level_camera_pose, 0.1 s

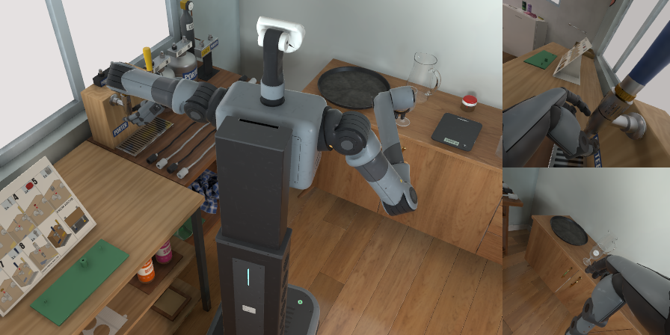R 508 1184 1491, 0 100 0, 32 0 95, 96, tips 17 -13 122, 29 106 123, 6 107 125, -18 107 121. L -477 1216 1600, -79 51 35, 31 -15 94, 28, tips 17 -16 124, 26 -77 125, 6 -44 74, -13 -40 66. Base. Camera 1395, 0 68 73, 100 1 0
R627796623500600500532500595096t500500500i500500500m500500500r500500500 L381804650421551535531485594028t500500500i500500500m500500500r500500500 B500500500

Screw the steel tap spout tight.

L386805645421550534531485594027i500501500
